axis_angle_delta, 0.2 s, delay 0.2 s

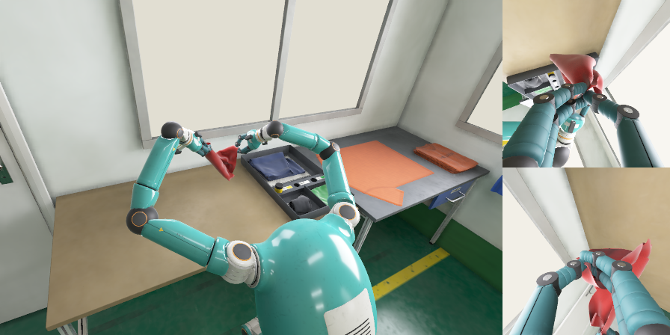R 609 -12 1103, 66 40 -64, -75 21 -63, 0, tips 0 -4 146, 12 -1 144, -12 6 148. L 564 157 1164, 42 -67 -61, 87 11 48, 0, tips 0 4 143, 12 -7 145, -12 -4 145. Base. Camera -362 509 1727, 70 -45 -55, -49 -87 8

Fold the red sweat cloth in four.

right position: 0.3 0.4 3.3; rotation: -0.86 -0.41 -0.31 11.8; thumb: 0.0 2.6 -1.6; index: 0.0 -1.4 -0.8; middle: 0.0 -2.2 -1.2
left position: 0.5 1.0 -3.3; rotation: -0.55 0.77 0.32 13.1; thumb: 0.0 -1.8 -1.0; index: 0.0 1.6 -0.8; middle: 0.0 1.3 -0.7
base: 0.0 0.0 0.0
